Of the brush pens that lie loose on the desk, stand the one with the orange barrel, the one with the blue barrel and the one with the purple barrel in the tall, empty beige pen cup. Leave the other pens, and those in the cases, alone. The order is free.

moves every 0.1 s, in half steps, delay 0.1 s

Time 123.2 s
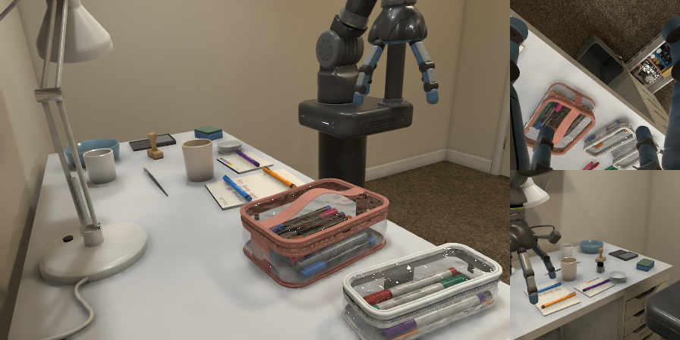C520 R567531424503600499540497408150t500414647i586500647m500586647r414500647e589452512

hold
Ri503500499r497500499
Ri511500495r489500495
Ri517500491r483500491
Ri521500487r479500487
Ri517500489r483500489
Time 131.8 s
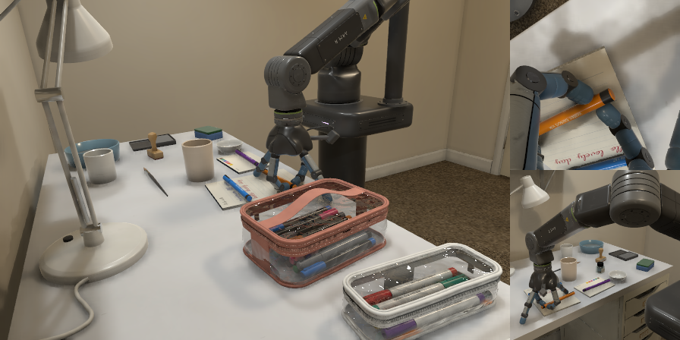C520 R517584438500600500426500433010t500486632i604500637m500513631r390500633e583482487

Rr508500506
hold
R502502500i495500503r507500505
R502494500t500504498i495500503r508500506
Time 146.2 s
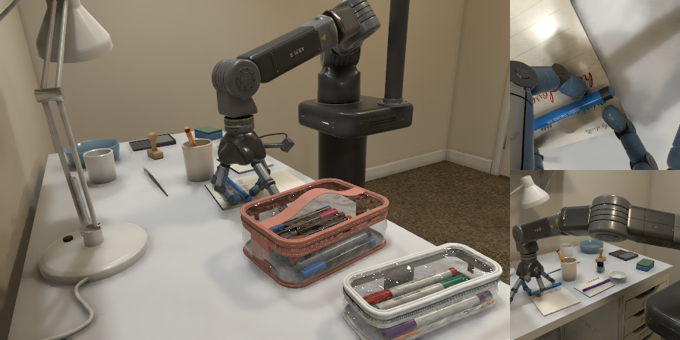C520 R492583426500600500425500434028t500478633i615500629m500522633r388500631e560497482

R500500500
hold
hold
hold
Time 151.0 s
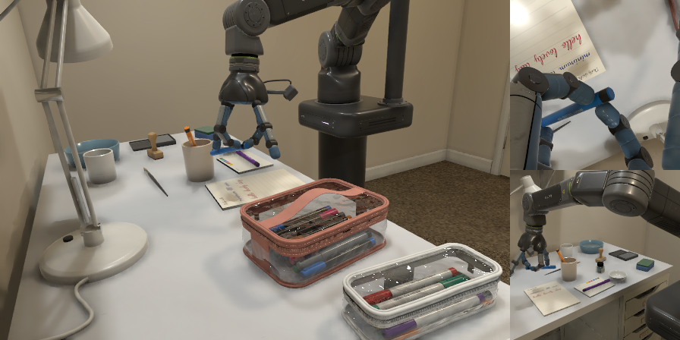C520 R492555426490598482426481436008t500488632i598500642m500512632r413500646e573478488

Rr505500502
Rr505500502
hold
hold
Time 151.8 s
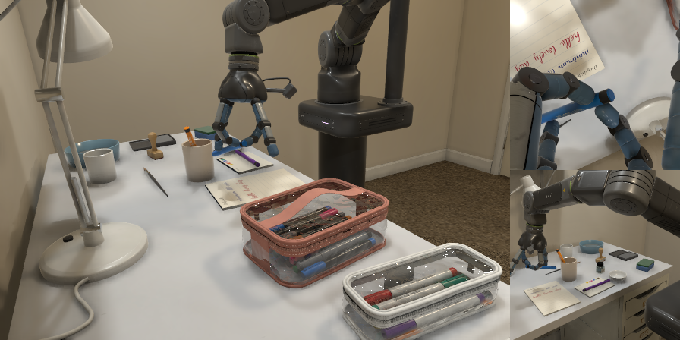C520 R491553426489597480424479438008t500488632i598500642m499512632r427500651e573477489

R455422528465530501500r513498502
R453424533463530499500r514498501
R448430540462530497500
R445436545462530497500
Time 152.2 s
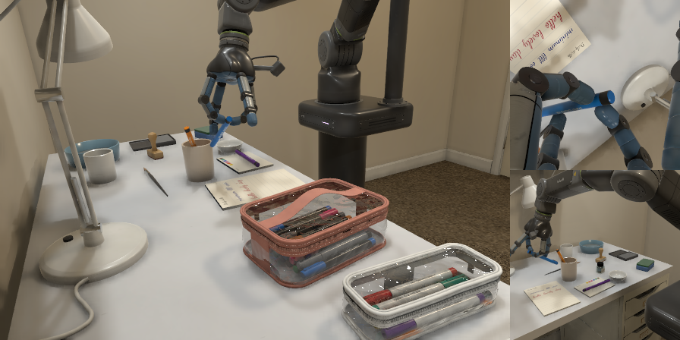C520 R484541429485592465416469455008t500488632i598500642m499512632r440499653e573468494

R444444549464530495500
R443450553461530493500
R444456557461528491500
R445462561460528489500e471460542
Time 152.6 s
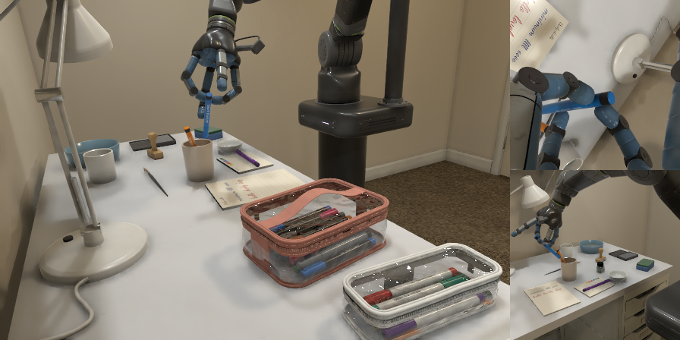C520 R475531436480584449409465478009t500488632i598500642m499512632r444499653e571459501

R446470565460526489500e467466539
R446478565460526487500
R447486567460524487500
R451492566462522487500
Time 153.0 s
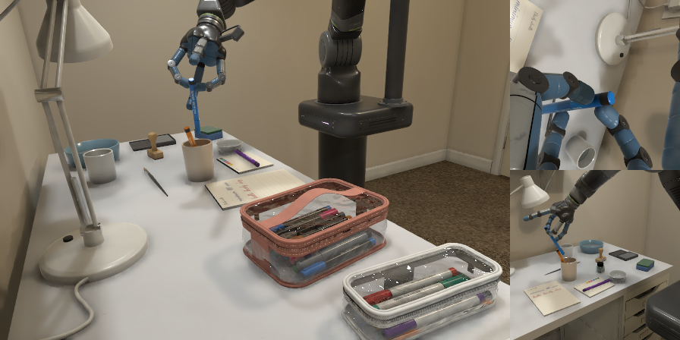C520 R466525446476572434405468500009t500488632i598500642m499512632r444499653e566453508

R459496558464518488500
R467500550470514489500
R476504537477510489500
R482504527482508492500
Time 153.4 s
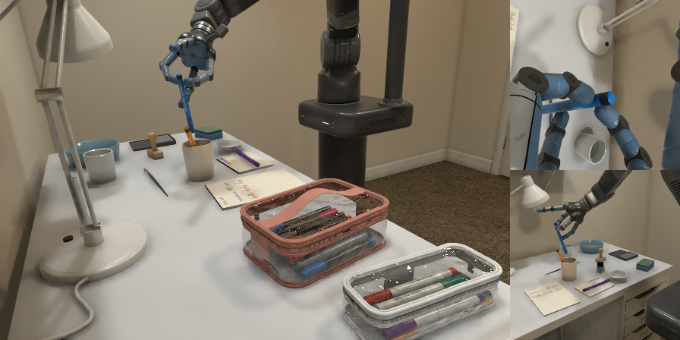C520 R459524455473560425404476515009t500488632i598500642m499512632r444499653e558450513

hold
R496500507
hold
hold
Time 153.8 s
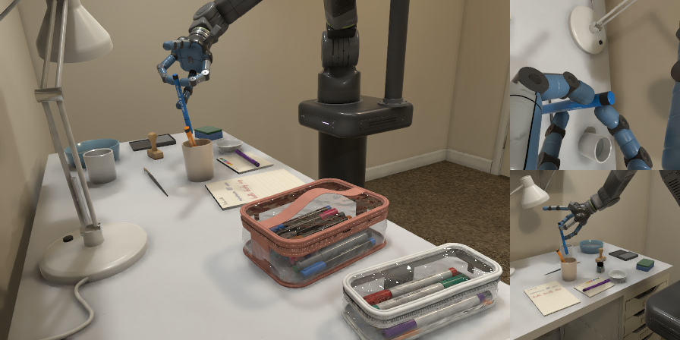C520 R456524459472553420404482521009t500488632i598500642m499512632r444499653e555450514

hold
R499508496508498498500
R500518494514498499500
R501540498514496499500e498518476
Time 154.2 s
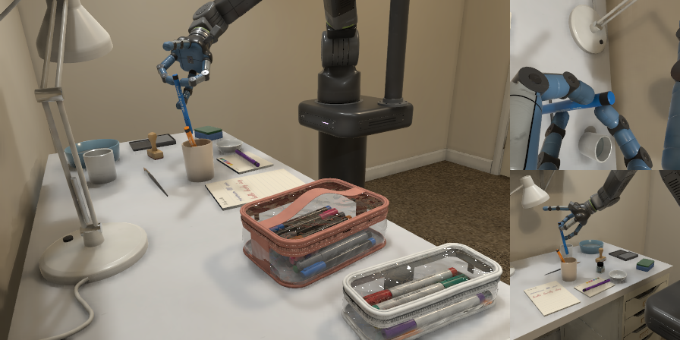C520 R456525459473555421404482520009t500488632i598500642m499512632r444499653e555450514

R506560507510498499500e493524473
R508578515e484528471
R507584519e479528474
R507578519502500500500e478526477
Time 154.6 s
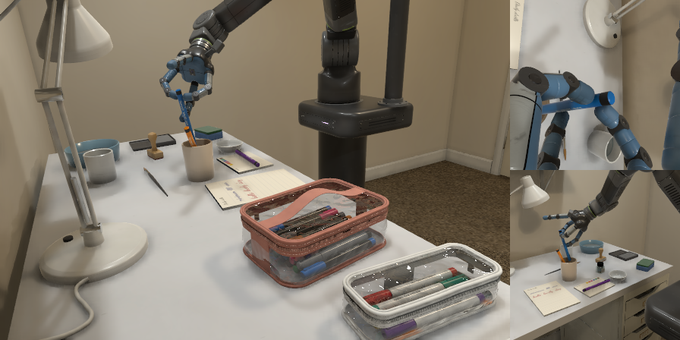C520 R457535460474559424404481518009t500488632i598500642m499512632r444499653e554453510

R506566517e481524480
R505550513
R504538509
R501522506
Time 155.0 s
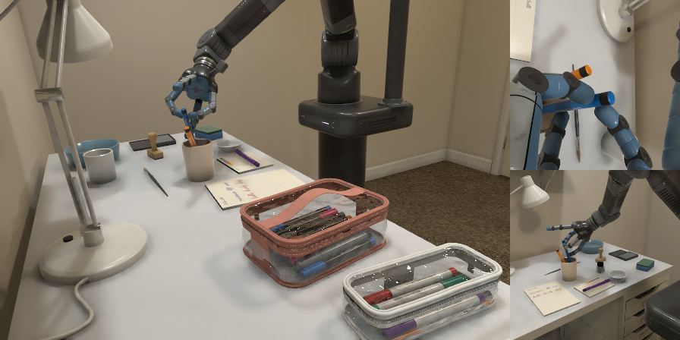C520 R458545462474560424403481518009t500488632i598500642m499512632r444499653e551457506

hold
hold
hold
hold
Rt500491499m500505499r501500500
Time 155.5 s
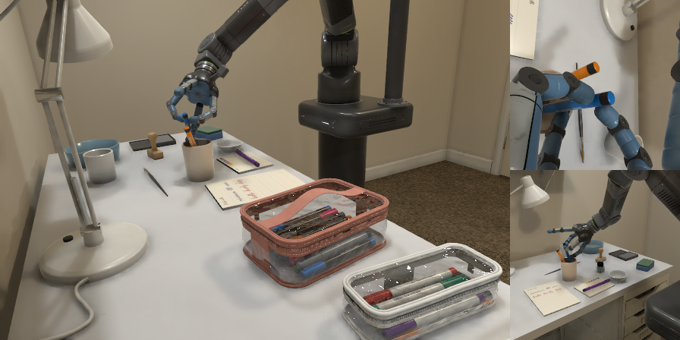C520 R458547463474560424403481518009t500488632i598500642m499512632r444499653e550459505

Rt500491501m501507502r501500500
Rt500491501m502510506r499500500
Rt500491504m501510505r499500500
Rt500495504m500508504
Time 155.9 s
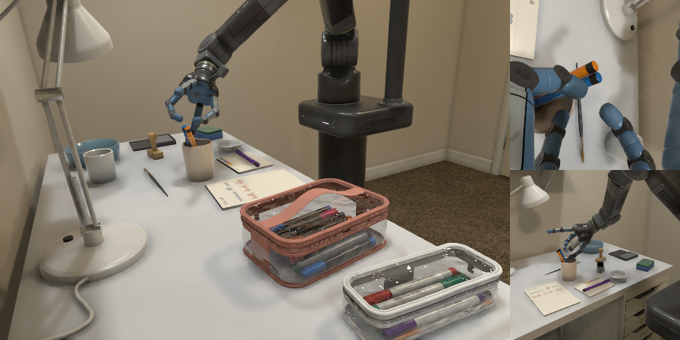C520 R458547463474560424403481518025t500478633i598500642m500520635r445499653e550459505

Rm500504503
Rt500500502
Rt500497505m500500503
Rt500494507m500501502
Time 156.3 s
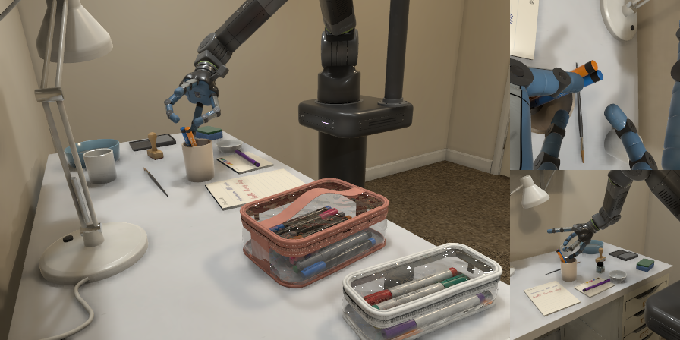C520 R458547463474560424403481518035t500475638i598500642m500526639r444499653e550458505

Rm500501503
Rt500493505m500502503
Rm500502502
Rm500503503
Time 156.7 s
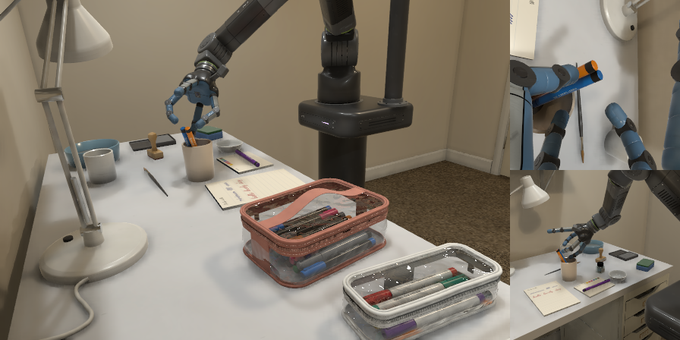C520 R458547463474560424403481518045t500467645i598500642m500527642r444499653e550458505

Rm500503503
R502490508m500504502
R507474519m500503502
R510444532
R515412542m500502501e536446551
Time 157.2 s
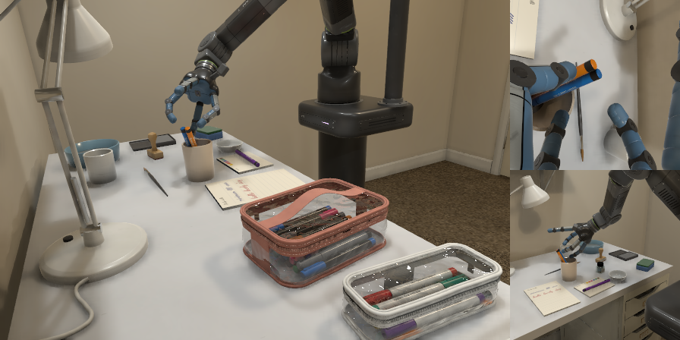C520 R458546464474560424404481518051t500465646i598500642m500532645r444499653e550457506

R513396542e542442560
R512398532e541448558
R507422521e530464544
R504454509
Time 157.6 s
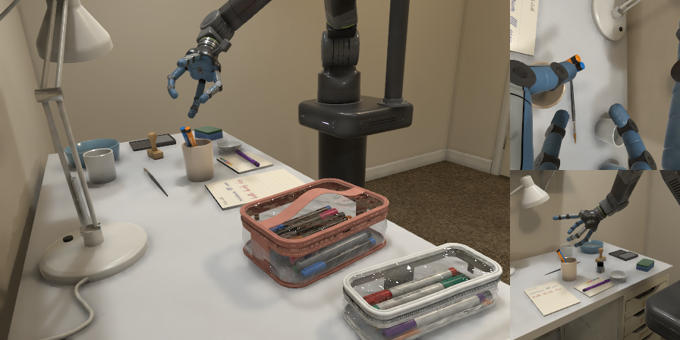C520 R460531470474560424404481518053t500465646i598500642m500533646r444499653e557449515

hold
hold
hold
R500500500
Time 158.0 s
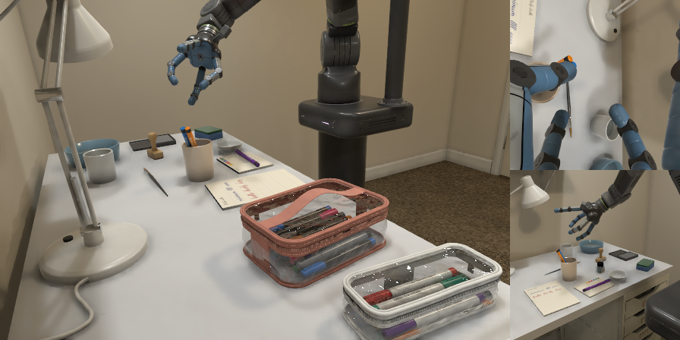C520 R461525471474560424403481518053t500465646i598500642m500533646r444499653e559446519

Rt500494497i516500487m500508497r468500493
R507500502505496503500t500499492m500502491r441501476
R516500504512494507500t500504488i514500489m500497487
R531502509523488511500t500508490m500493490
R542506512532484513500t500509494m500491495
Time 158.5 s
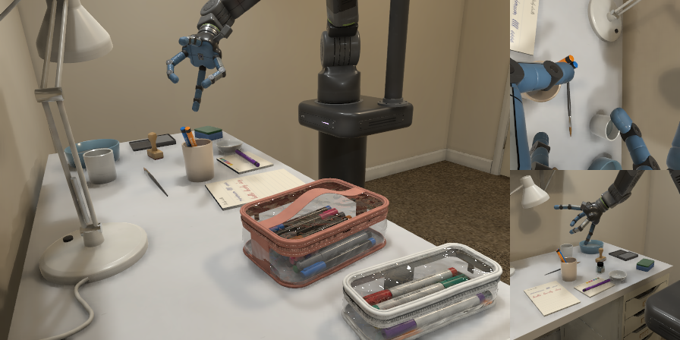C520 R462525472474561425403479516054t500464639i612500631m500534638r396500638e560446519

R553512513536480514500m500490498
R558516516539478515500t500504499m500494499
R562522517539476515500t500503499m500496499
R565528519538476513500t500505500m500498500
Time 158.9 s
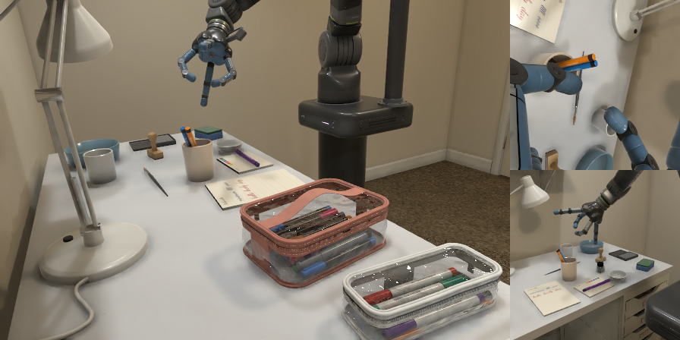C520 R469527474476573435405470502035t500473633i615500629m500524633r386500630e568444521

R567536520538474511500t500501498i498500502m500493497r501500500
R567544520537474509500t500501500i499500500m500499500r500500499
R565550521537474509500t500502499i499500501m500497499
R563558519537472507500t500505498i497500502m500494497r501500500
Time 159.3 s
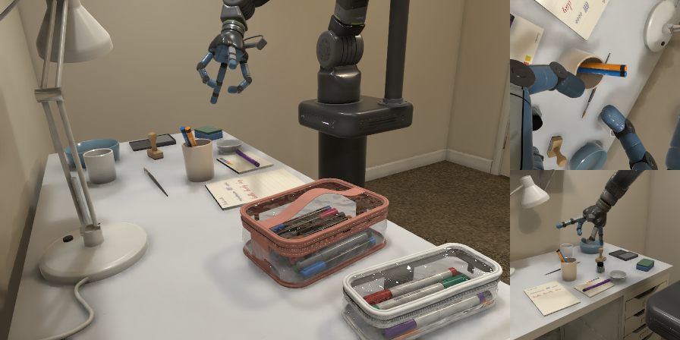C520 R480533478479583449408465481028t500476632i614500630m500520631r388500632e577444521

R560566518537472507500t500500501i502500498m500501500r496500496
R557574514536470505500t500500501i503500497m500503501r493500494
R553584513536470503500i503500498
R544590512535470501500m500503502r496500496
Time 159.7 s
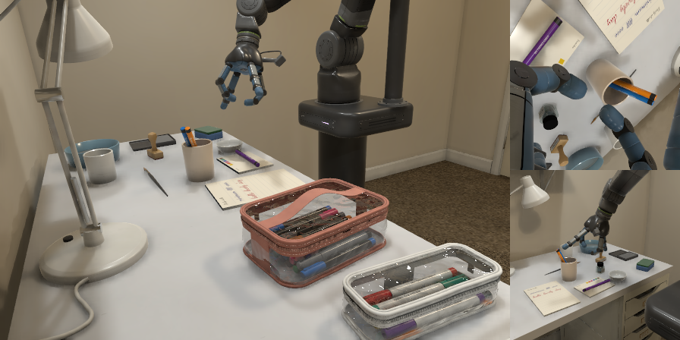C520 R490543481481591464415467460025t500478632i611500633m500519631r390500633e585448516

R535588510531474500500i504500496r499500499
R527578508527478499500i503500497
R517562504520484499500i502500498r497500497
R511546501514488499500r497500497
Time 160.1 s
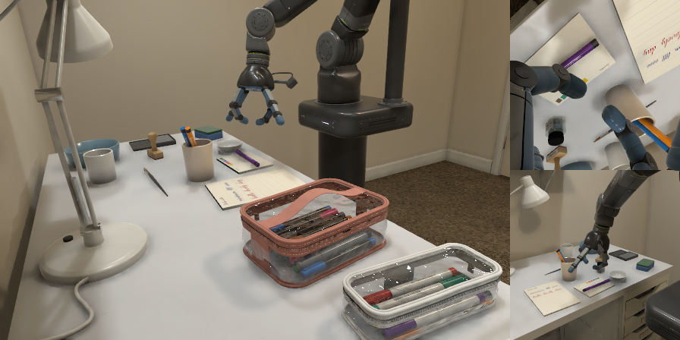C520 R497558484485596479423475442028t500478632i614500630m500522633r388500631e586454509

R504528501508492500500
R502514501504496499500
Rr497500497
hold
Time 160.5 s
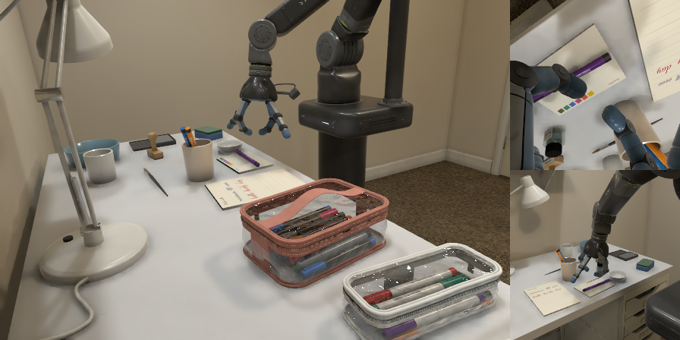C520 R498564484486598484426479436028t500478632i614500629m500522633r388500631e585457506

hold
R496512491505500497500
R492528484510500491500
R487552474519500485500
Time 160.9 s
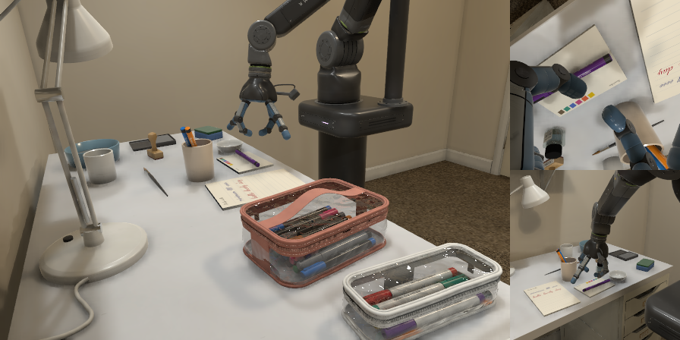C520 R498565484487598486426481436028t500478632i614500629m500522633r388500631e585457505

R487570474524502480500
R491576480522500480500
R495570487516500483500
R499554494
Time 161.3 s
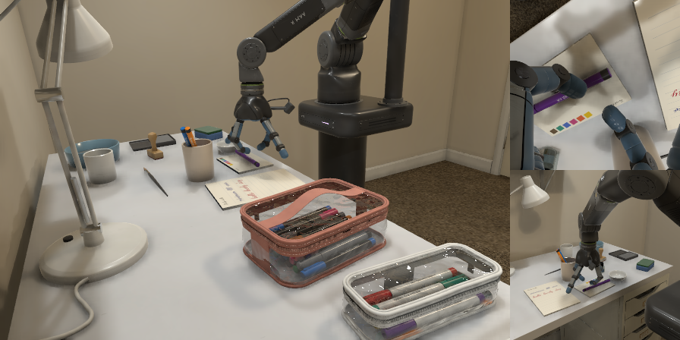C520 R497575480497600498425496434028t500478632i614500629m500522633r388500631e579467495

R500540498
hold
R500512500
hold
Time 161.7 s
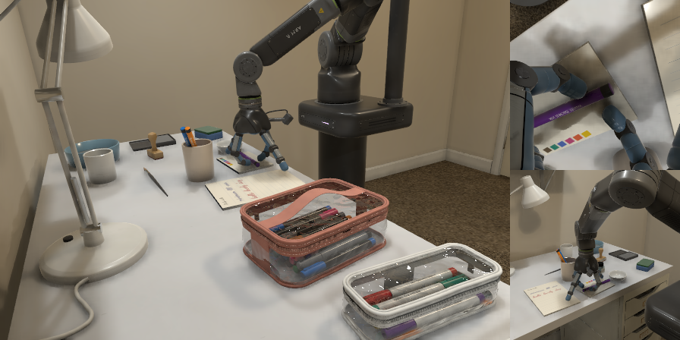C520 R497582480500600500425500434028t500478632i614500629m500522633r388500631e575473491

hold
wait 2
R500504500
R500508500500502500500
R500512500
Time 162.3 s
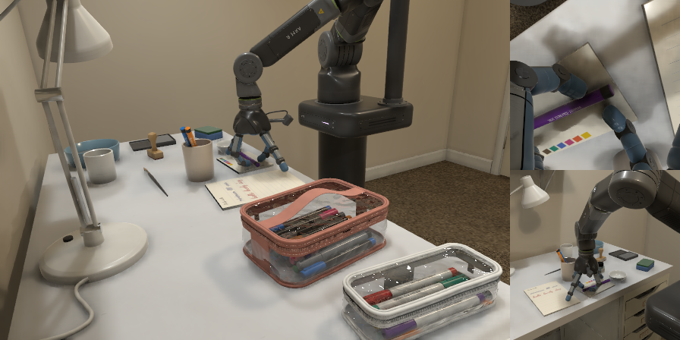C520 R497582480500600500425500434028t500478632i614500629m500522633r388500631e575473491

R500514500
R500516500
R500500500
hold
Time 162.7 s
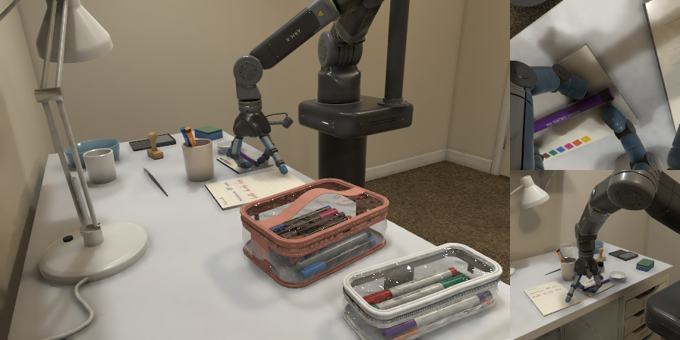C520 R496584480500600500424500435027t500479632i614500629m500521632r388500631e574474490

Rt500499501
Rm500501501
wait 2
Rt500501500m500499500r498500498
Rt500505500m500495500
hold
R500502500t500504500m500495500
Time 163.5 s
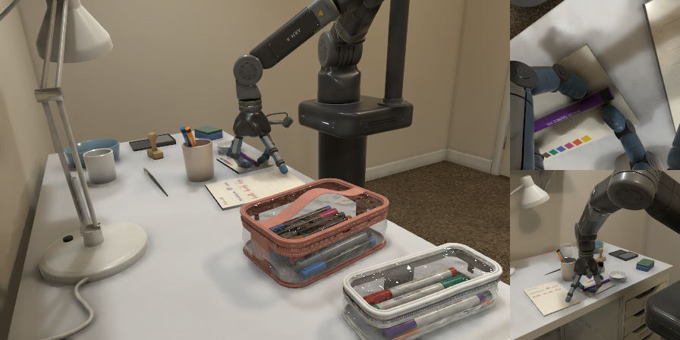C520 R496583480500600500424500435025t500479632i614500629m500521632r388500632e574474490

Rt500504500m500495500
Rt500504500m500495500
Rt500504500m500496500
Rt500499500m500500501
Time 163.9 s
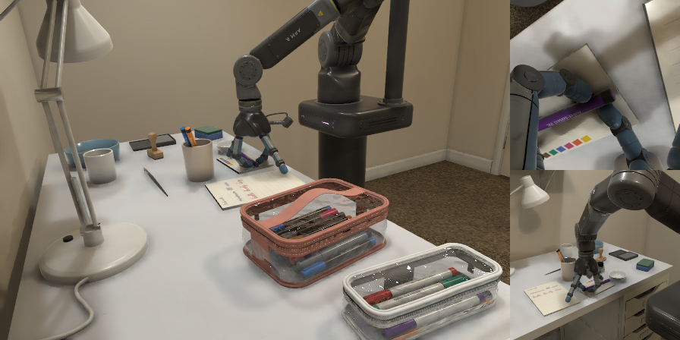C520 R496583480500600500424500435013t500485632i614500629m500514632r388500632e574474490

Rt500501499i499500501m500497498r498500498
Rt500503497i494500505m500494496r501500501
Rr505500504
Rt500504498i494500505r507500505
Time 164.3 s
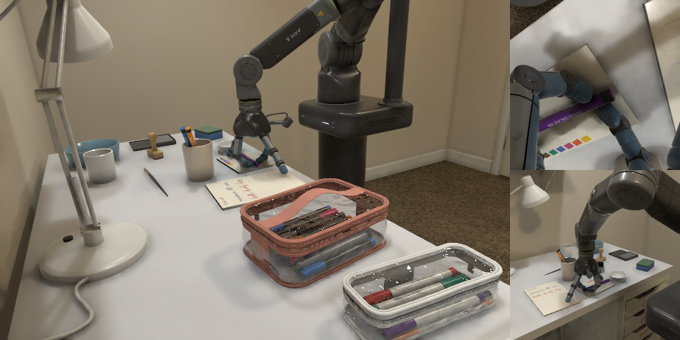C520 R496584480500600500424500435012t500485632i613500630m500513632r389500632e574474490

Ri494500505r508500506
Ri494500505
Ri494500505
Ri494500505r507500505
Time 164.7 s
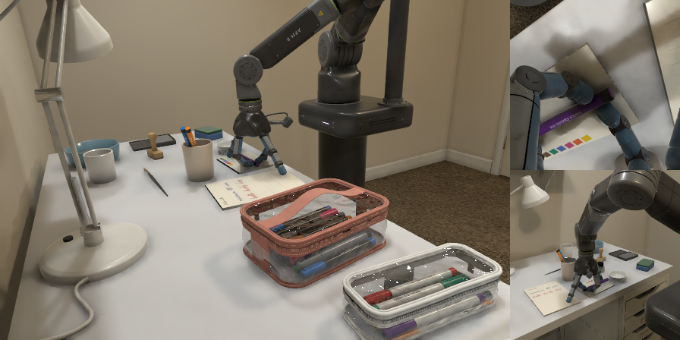C520 R496583480500600500424500435010t500487632i609500634m500512631r392500634e574474490

hold
Ri492500506
hold
R500502500
R500494500
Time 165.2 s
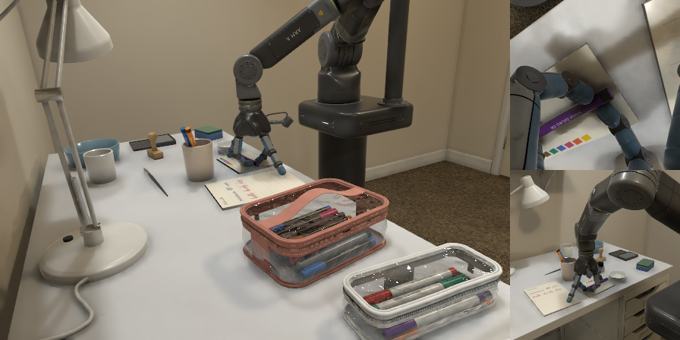C520 R496583480500600500424500435009t500487632i608500635m500512631r392500635e574474491

R500484500
R500468500r507500505
R500450502499500502500r507500504
R500428500493500506500
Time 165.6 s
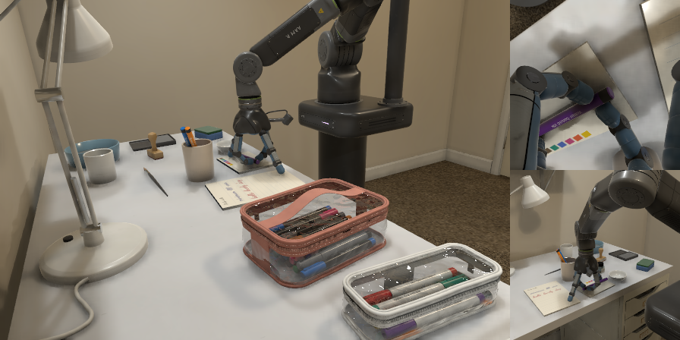C520 R496581480500600500424500435009t500487632i602500639m500512631r398500639e575473491

R502412501490500511500m500496498r504500502
R502400501485500514500t500503498r505500503
R502402501482500517500r505500503
R500414502480500518500
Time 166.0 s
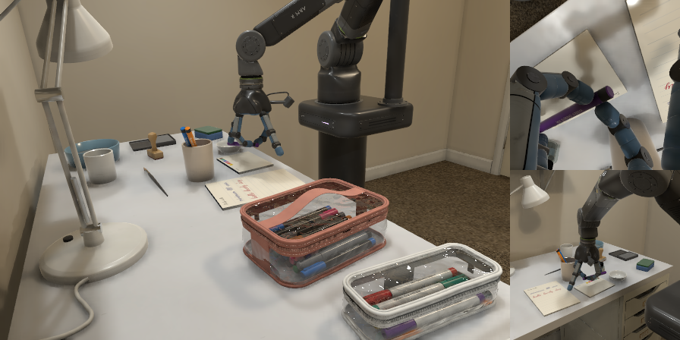C520 R496568480495600495424493435008t500487632i601500640m500511631r403500642e580465497

R502434501483500515500
R500462502490500511500
hold
R500496500
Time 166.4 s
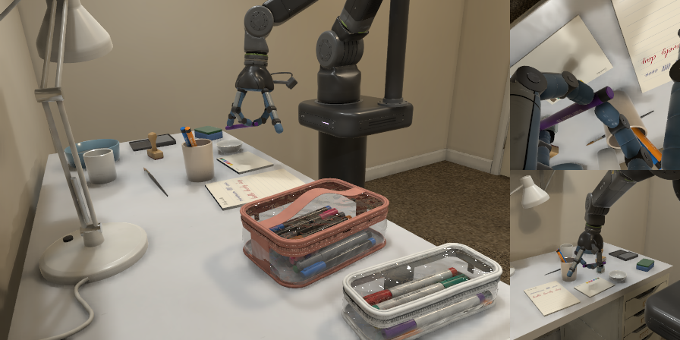C520 R497556480487598486425481436008t500487632i601500640m500511631r407500644e587457506

hold
hold
Rm500497499r498500499
Rr504500502
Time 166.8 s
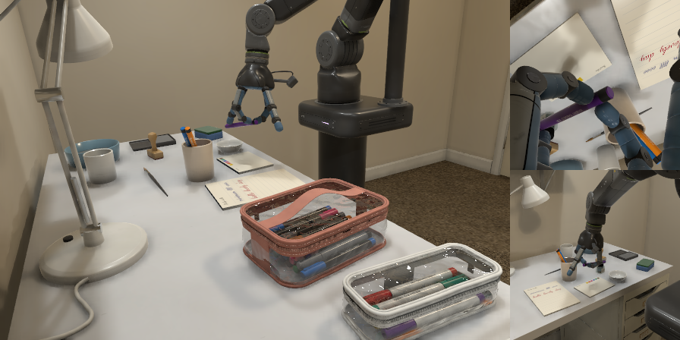C520 R496555480486598485426479436008t500487632i601500640m500511631r407500644e587456506

Rr505500502
hold
Rm500496498r505500502
Rr505500502
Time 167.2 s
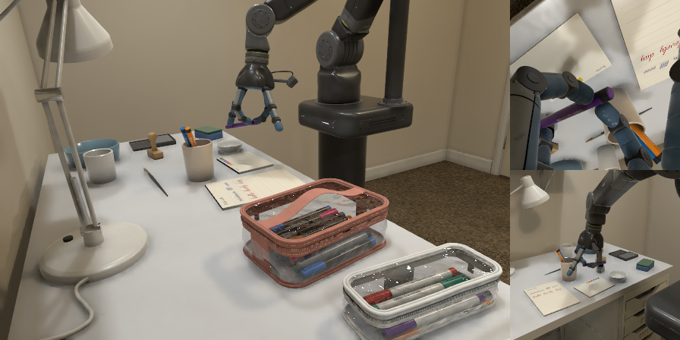C520 R496555480486598485426479436008t500487632i601500640m500511632r411500646e587457506

Rr505500502
Rr505500502
Rr505499502
hold
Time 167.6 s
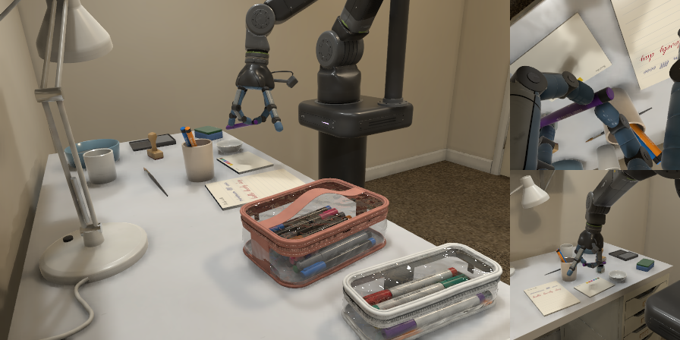C520 R496555480486598485426479436008t500487632i601500640m500511632r415501648e587457506

hold
R495486495494504500500r513500504
R487472489488510501500r513500504
R474452478478518502500r513499503
